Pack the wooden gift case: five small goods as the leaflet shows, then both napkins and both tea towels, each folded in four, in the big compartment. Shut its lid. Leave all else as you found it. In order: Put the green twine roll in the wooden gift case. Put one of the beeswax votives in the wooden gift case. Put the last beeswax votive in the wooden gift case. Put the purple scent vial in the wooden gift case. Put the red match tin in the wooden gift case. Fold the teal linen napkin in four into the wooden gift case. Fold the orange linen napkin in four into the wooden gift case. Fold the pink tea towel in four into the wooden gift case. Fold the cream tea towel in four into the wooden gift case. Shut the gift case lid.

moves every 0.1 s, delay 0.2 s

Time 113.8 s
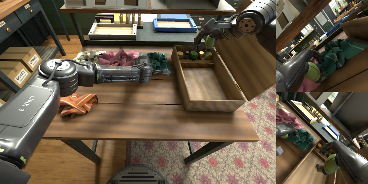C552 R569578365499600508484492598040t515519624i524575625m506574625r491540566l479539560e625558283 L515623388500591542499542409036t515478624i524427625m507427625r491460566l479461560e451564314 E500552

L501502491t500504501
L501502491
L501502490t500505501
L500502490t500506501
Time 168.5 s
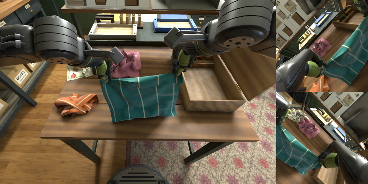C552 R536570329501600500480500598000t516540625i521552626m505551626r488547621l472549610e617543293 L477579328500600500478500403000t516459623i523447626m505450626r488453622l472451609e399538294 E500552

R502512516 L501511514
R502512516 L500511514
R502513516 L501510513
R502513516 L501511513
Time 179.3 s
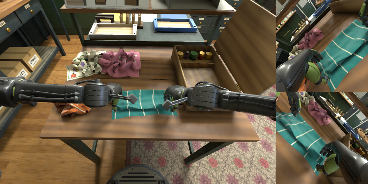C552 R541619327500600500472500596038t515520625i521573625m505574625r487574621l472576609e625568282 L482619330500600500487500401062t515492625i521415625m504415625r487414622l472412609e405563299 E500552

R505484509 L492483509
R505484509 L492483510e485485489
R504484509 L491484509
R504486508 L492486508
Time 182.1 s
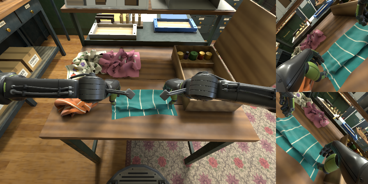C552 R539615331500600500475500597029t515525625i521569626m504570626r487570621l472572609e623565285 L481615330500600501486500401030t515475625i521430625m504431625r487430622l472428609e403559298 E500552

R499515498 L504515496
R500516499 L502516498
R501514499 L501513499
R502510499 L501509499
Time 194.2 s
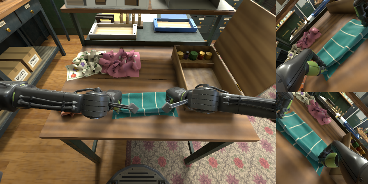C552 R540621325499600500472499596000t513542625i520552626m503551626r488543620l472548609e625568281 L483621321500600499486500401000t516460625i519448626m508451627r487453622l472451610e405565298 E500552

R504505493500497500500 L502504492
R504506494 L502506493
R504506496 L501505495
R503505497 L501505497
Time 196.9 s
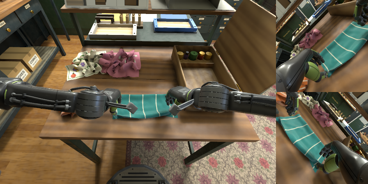C552 R542615323500600500463500593028t515525624i521568625m504569625r487569622l472571609e628565278 L481614320500600500485500401029t515475624i521431625m504431625r487431622l473429609e405562298 E500552

R501491511500490501500 L482482519500503500500
R502491511500491501500 L482482519500503500500
R502491510500491500500 L482481518501503500500
R501490510500490500500 L483482518501503500500
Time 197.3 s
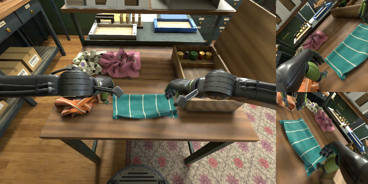C552 R542610328500600500450500586028t515525624i521568625m504569625r487569622l472571609e629561278 L473606328500600500481500402029t515475624i521431625m504431625r487431622l473429609e396555292 E500552

R501490511500490500500 L482482518500503501500e483487480
R501490511500491500500 L482482518500503501500
R501491510500491501500 L483483518500503500500
R501493508500492501500 L486487514
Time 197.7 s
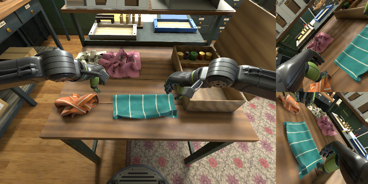C552 R542606333500600500438500578028t515525624i521568625m504569625r487569622l472571609e629558279 L465598336499600500476500403029t515475624i521431625m504431625r487431622l473429609e391551286 E500552

R502495506500495500500 L490490510500502500500
R501498502500497500500 L496495504
L500498501
hold
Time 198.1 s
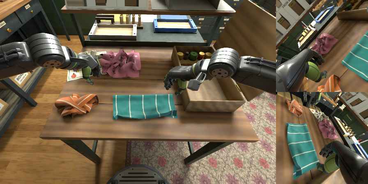C552 R542603336500600499431501572028t515525624i521568625m504569625r487569622l472571609e628557280 L459593342500600500473500404029t515475624i521431625m504431625r487431622l473429609e388548282 E500552

R502501500
hold
R501501499t500494500i500506500m500506500r500506500l500506500
R497502498500497500500t500484500i500516500m500515500r500512500l500515500
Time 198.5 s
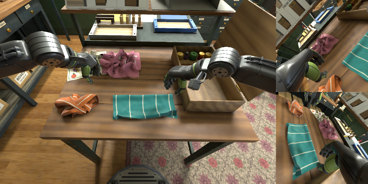C552 R542603336500600500430500571028t515525624i521568625m504569625r487569622l472571609e628557280 L459593342500600500473500404029t515475624i521431625m504431625r487431622l473429609e388548282 E500552

R493503497500493500500m500514500r500512500
R487505497500489500500r500510500
R483506497500486500500
R482506497500484500500l500501500
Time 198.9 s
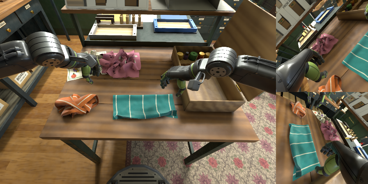C552 R539604336500600500425500567056t515511624i521583626m504583625r487581622l472585609e627557281 L459593342500600500473500404029t515475624i521431625m504431625r487431622l473429609e388548282 E500552

R482506496500483500500l500501500
R482506496500484500500
R481506496500484500500
R481506496500484500500
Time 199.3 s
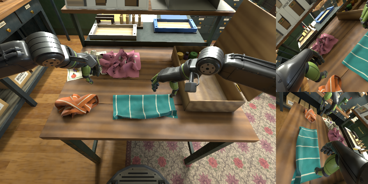C552 R531606334500600499412501547060t515509624i521584625m504584625r487585622l472587609e622559287 L459593342500600500473500404029t515475624i521431625m504431625r487431622l473429609e388548282 E500552

R481506496501484500500
R482505496501484500500
R482506496500484500500
R482507497500484499500e473500522
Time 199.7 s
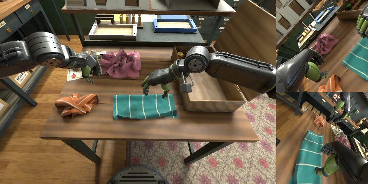C552 R522609333501600500403501525060t515509624i521584625m504584625r487585622l472587609e616561293 L459593342500600500473500404029t515475624i521431625m504431625r487431622l473429609e388548282 E500552

R482509497500485499500
R486516497500489500500
R490524497500494501500
R494525498
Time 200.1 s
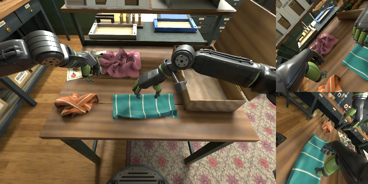C552 R514611332502600500400502502060t515509624i521584625m504584625r487585622l472587609e608562300 L460592342500600500473500404029t515475624i521431625m504431625r487431622l473429609e388547282 E500552

R497519499500499500500
R499510499
R501504499
hold
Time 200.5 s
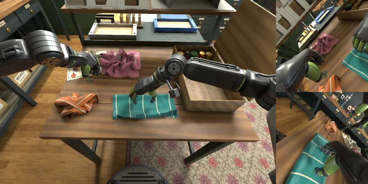C552 R512620331502600500400502498060t515509624i521584625m504584625r487585622l472587609e605567301 L460592342500600500473500404029t515475624i521431625m504431625r487431622l473429609e388547282 E500552

hold
R501505498
R501508496
R501510495
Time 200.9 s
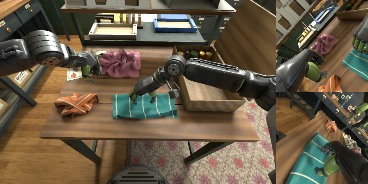C552 R512620331502600500400502498060t515509624i521584625m504584625r487585622l472587609e605568301 L460592342500600500473500404029t515475624i521431625m504431625r487431622l473429609e388547282 E500552

R501509496
R500506498
hold
R501501499
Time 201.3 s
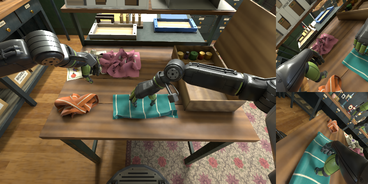C552 R512624330502600500400502498060t515509624i521584625m504584625r487585622l472587609e605569300 L460592342500600500473500404029t515475624i521431625m504431625r487431622l473429609e388547282 E500552

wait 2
R501502499
R501504499
R501505499
R501505499
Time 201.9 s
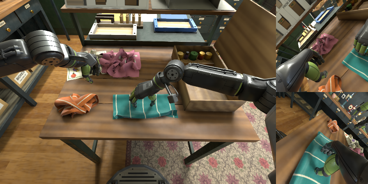C552 R511624330502600500400502498060t515509624i521584625m504584625r487585622l472587609e605570300 L460592342500600500473500404029t515475624i521431625m504431625r487431622l473429609e388547282 E500552

R502506499
Ri500501500
R502505500m500501501
Ri500502500
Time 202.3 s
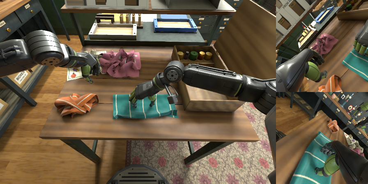C551 R511625330501600500400501498059t515509624i521583625m504583625r487585622l472587609e605570300 L460592342500600500473500404029t515475624i521431625m504431625r487431622l473429609e388547283 E500552

Rm500502501
R502505499
hold
Rt499500500
Rt499505500i500495500m500496501r500495500l500494500
R502505499500500500500t500505500
R502504499t500505500i500495500m500495500r500495500l500494500
Rt500505500i500495500m500495500r500495500l500494500
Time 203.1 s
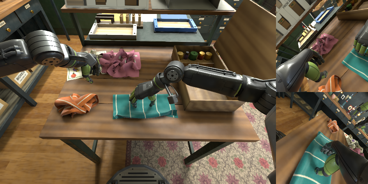C551 R511625330500600500400500498056t515511624i521582625m504582625r487582622l472583609e605570300 L460592342500600500473500404029t515475624i521431625m504431625r487431622l473429609e388547283 E500552

Ri500495500m500495500r500495500l500494500
R502505499t500505500i500495500m500495500r500495500l500494500
Rt500505500i500495500m500495500r500494500l500494500
Ri500495500m500495500r500494500l500494500
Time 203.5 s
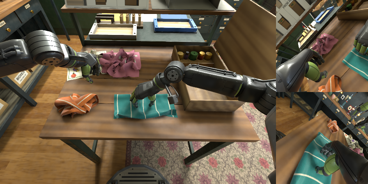C552 R511625330500600501400500498048t515514624i521576625m504577625r487576622l472575609e605571300 L460592342500600500473500404029t515475624i521431625m504431625r487431622l473429609e388547283 E500552

Rt501505500i500495500m500495500r500494500l501495500
R502504499t501506500i500495500m500495500r500494500l501495500
Ri500495500m500495500r500494500l500495500
Rt500506500i500495500m500495500r500494500l500495500
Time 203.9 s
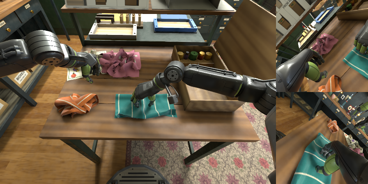C551 R511625330500600501400500498040t515516625i521571625m504571625r487568622l472568609e605571300 L460592342500600500473500404029t515475624i521431625m504431625r487431622l473429609e388547283 E500552

Rt500506500i500495500m500495500r500494500l500495500
R502505499t500507500i500495500m500495500r500494500l500495500
Rt500507500i500495500m500495500r500494500l500495500
Rt500508500i500495500m500495500r500494500l500495500
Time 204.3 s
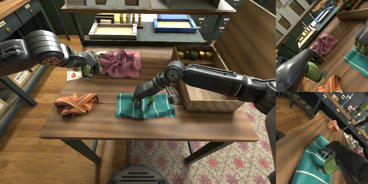C551 R511625330501600500400501498030t515521625i521566625m504565625r487561622l472562609e605570300 L460592342500600500473500404029t515475624i521431625m504431625r487431622l473429609e388547283 E500552

R501504499t501508500i500495500m500495500r500494500l500495500
Rt501509499i500494500m500495500r500494499l500495500
Rt501509499i500494500m500495500r500494499l500495500
Rt500504499i500494500m500495500r500495500l500495500
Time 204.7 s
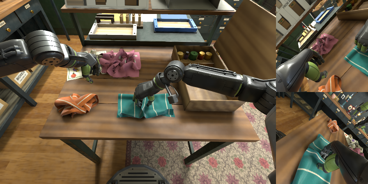C552 R511625330501600500400501498019t514526625i521560626m504559625r487553622l472555609e605570300 L460592342500600500473500404029t515475624i521431625m504431625r487431622l473429609e388547283 E500552

Ri500493500m500495500
R503505499t500499500i500493499m500495500
Ri500492498m500494500l501499500
Rt500502500i500495499m500497500
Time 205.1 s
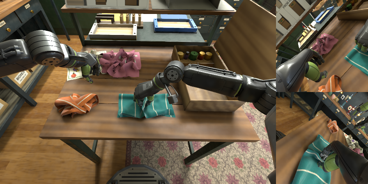C552 R511625330500600500400500498007t515531624i521554627m504553626r487548622l472550609e605571300 L460592342500600500473500404029t515475624i521431625m504431625r487431622l473429609e388547283 E500552

Rt501513497i499492497m500498498
Rt502524492i499487495m501495497
Rt504532487i498484493m501493496
Rm501492496
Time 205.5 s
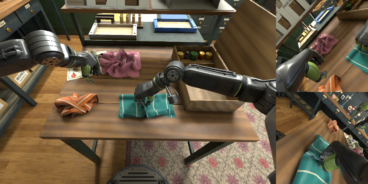C552 R511625330500600500400500498001t515532624i521548625m504549625r487547622l473549609e605571300 L460592342500600500473500404029t515475624i521431625m504431625r487431622l473429609e388547283 E500552

hold
Rt503531487m500491496
Ri497484492
hold
Rt504531487i497483492m501490496
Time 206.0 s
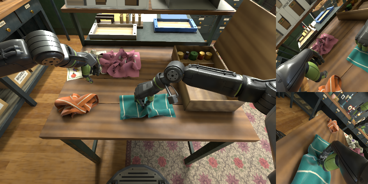C552 R511625330501600501400501498000t515534624i522548625m505550625r487547622l473549609e605571300 L460592342500600500473500404029t515475624i521431625m504431625r487431622l473429609e388547283 E500552

Rm501490495
hold
hold
R502503499
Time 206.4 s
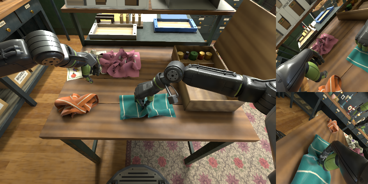C552 R511625330500600501400500498000t515535624i521548625m506549626r487547622l473549609e605571300 L460592342500600500473500404029t515475624i521431625m504431625r487431622l473429609e388547283 E500552

R502500499499500500500
R502495499
R502491499
R501489499
R501489499
R501489499
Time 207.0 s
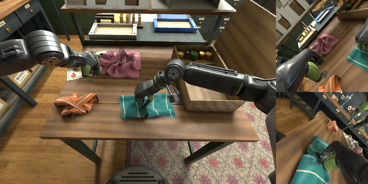C552 R511623330500600500400500498000t515535624i521548625m506550626r487547622l473549609e605570300 L460592342500600500473500404029t515475624i521431625m504431625r487431622l473429609e388547282 E500552

R502489499
R502489500
R501489500500500501500
R501489499
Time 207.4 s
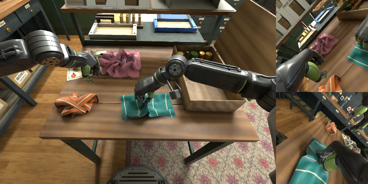C552 R512618330501600500400500498000t515535624i521548625m506550626r487547622l473549609e606567300 L460592342500600500473500404029t515475624i521431625m504431625r487431622l473429609e388547282 E500552

R501490499
R501491499
R501494499
R501497499
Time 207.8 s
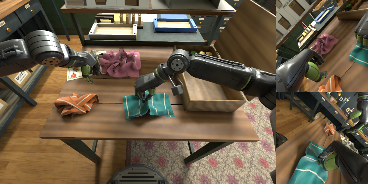C552 R512613330500600500400500498000t515535624i521548625m506550626r487547622l473549609e606566300 L460592342500600500473500404029t515475624i521431625m504431625r487431622l473429609e388547282 E500552

hold
hold
hold
hold
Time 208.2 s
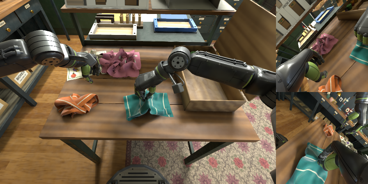C552 R511611330500600500400500498000t515535624i521548625m506550626r487547622l473549609e606565300 L460592342500600500473500404029t515475624i521431625m504431625r487431622l473429609e388547282 E500552

hold
R501497500
R501492500
R501485500500501500500
R502482500
R502480500500501500500e492484508
R501480500
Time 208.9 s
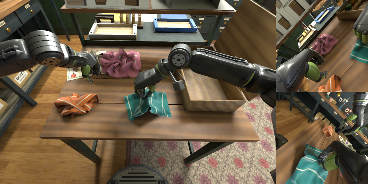C552 R511607330500600500400500499000t515535624i521548625m506550626r487547622l473549609e606563301 L460592342500600500473500404029t515475624i521431625m504431625r487431622l473429609e388547282 E500552

R501480501500501500500
R502480501
R502480501500501500500
R503480501500501500500
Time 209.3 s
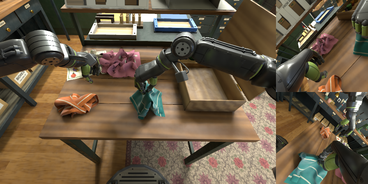C552 R512598331500600500400500500000t515535624i521548625m506550626r487547622l473549609e606558302 L460592342500600500473500404029t515475624i521431625m504431625r487431622l473429609e388547282 E500552

R504481502500503500500
R506482503500506500500
R507483504500509500500
R508484504500511500500
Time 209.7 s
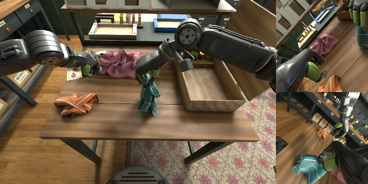C552 R512590332500600500400500503000t515535624i521548625m506550626r487547622l473549609e606554302 L460592342500600500473500404029t515475624i521431625m504431625r487431622l473429609e388547282 E500552

R508487505500511500500
R509488505500512500500
R510489505500512500500
R510490505500511500500
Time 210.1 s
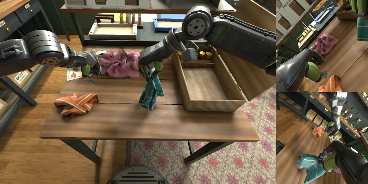C552 R515583334500600500402500517000t515535624i521548625m506550626r487547622l473549609e609550301 L460592342500600500473500404029t515475624i521431625m504431625r487431622l473429609e388547282 E500552

R510490506500511501500e498487501
R510489506500512500500
R510489505501512500500
R510490505500511500500
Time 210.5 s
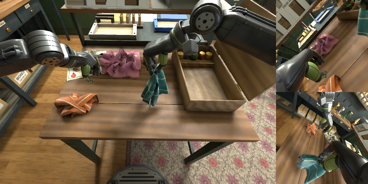C552 R519578337500600499406500534000t515535624i521548625m506550626r487547622l473549609e611547298 L460592342500600500473500404029t515475624i521431625m504431625r487431622l473429609e388547282 E500552

R510489505500511500500
R510489505500511500500
R508492504500509500500
R506495503500507500500
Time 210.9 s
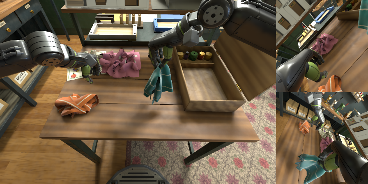C552 R522573340500600499413500550000t515536624i522548625m506550626r487547622l473549609e613543297 L460593342500600500473500404029t515475624i521431625m504431625r487431622l473429609e388548282 E500552

R504497501
hold
hold
hold
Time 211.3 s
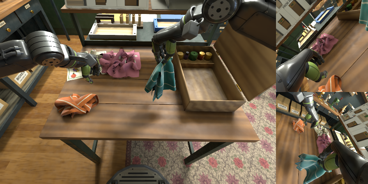C552 R525570341500600499419500559000t515536624i522548625m506550626r487547622l473549609e614541296 L460593342500600500473500404029t515475624i521431625m504431625r487431622l473429609e388547282 E500552

hold
hold
hold
hold
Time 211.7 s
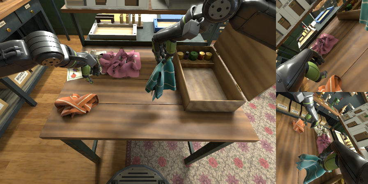C552 R525570341500600500419500558000t515536624i522548625m506550626r487547622l473549609e614541296 L460592342500600500473500404029t515475624i521431625m504431625r487431622l473429609e388547282 E500552

hold
R505498500500503500500
R510495502500505500500
R515492503500508501500
R518490503500510501500
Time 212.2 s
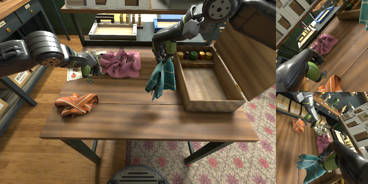C552 R525570341500600499420501560000t515536624i522548625m506550626r487547622l473549609e614541295 L460593342500600500473500404029t515475624i521431625m504431625r487431622l473429609e388547282 E500552

R519489504501511500500
R519488504501511500500
R519488504500512500500
R520489504500512500500
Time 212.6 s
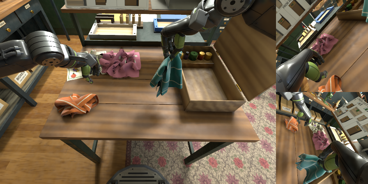C552 R532566343500600500429500570000t515536624i522548625m506550626r487547622l473549609e617539292 L460592342500600500473500404029t515475624i521431625m504431625r487431622l473429609e388547282 E500552

R521490504500511500500e499488498
R522491503500511500500
R523492502500511500500
R524494502500511500500
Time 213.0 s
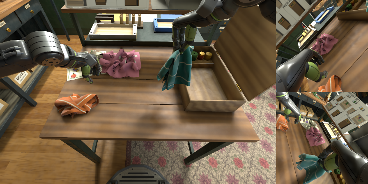C552 R540560346500600500442500581000t515536624i522548625m506550626r487547622l473549609e620536289 L460592342500600500473500404029t515475624i521431625m504431625r487431622l473429609e388547282 E500552

R526496501500511500500
R527498500500511500500
R528500499500510500500
R529501499500510500500
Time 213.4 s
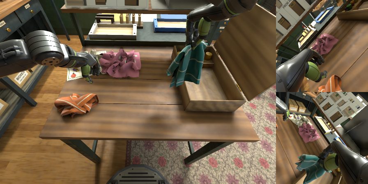C552 R550557347500600500456500590000t515536624i522548625m506550626r487547622l473549609e624535284 L459592342500600500473500404029t515475624i521431625m504431625r487431622l473429609e388547282 E500552

R528501499500510500500
R528501499500510500500
R528502499500510500500
R528502498500510500500e503497494
